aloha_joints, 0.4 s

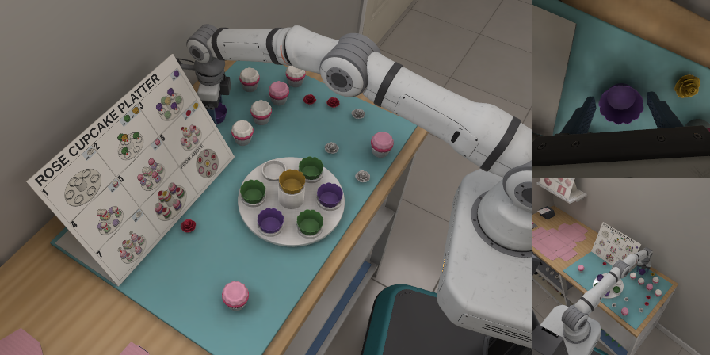R joints 13 74 37 -1 68 -25, 791 -176 34, -1 -1 -100, 21 -98 1, 73. Torso joints 580. Camera 325 736 1096, 20 -56 -80, -95 -32 -1
[0.234, 1.300, 0.653, -0.011, 1.194, -0.439, 0.67, 0.580]

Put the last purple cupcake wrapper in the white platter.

[0.234, 1.302, 0.651, -0.011, 1.195, -0.439, 0.50, 0.580]
